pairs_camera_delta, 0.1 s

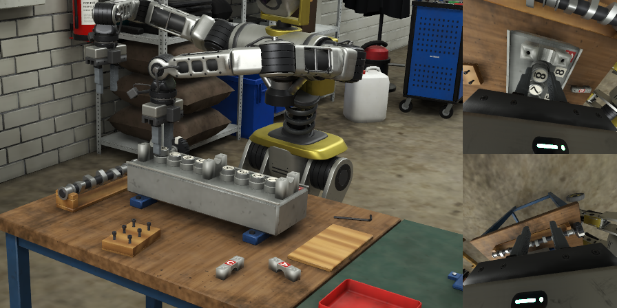R -353 -188 2152, -3 95 31, 66 -21 72, 40. L -176 -17 1942, -4 95 31, 56 -24 79, 32. Base. Camera 738, 4 -95 -31

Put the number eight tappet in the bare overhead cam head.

R: position x=+0 y=+0 z=+0 | L: position x=+0 y=+6 z=+2 rotation rx=-0.1 ry=+0.0 rz=+0.0 grip=-6 | base forward=+0 left=+0 turn_left=+0.0
